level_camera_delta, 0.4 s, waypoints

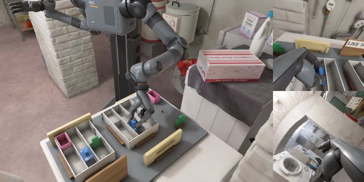R -709 313 1226, 4 -8 -100, -100 -4 -4, 96, tips 17 -13 122, 29 106 124, 6 107 125, -18 107 121. L -7 582 521, -51 71 -49, -78 -15 60, 8, tips 18 -26 123, 24 -57 124, 6 -45 63, -14 -43 56. Base. Camera 646, 0 62 78, 100 0 0

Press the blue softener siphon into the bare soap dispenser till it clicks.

R500499497500500500500 L501523500503500499492t502472490i498526487m500500500r500500500 B500500500
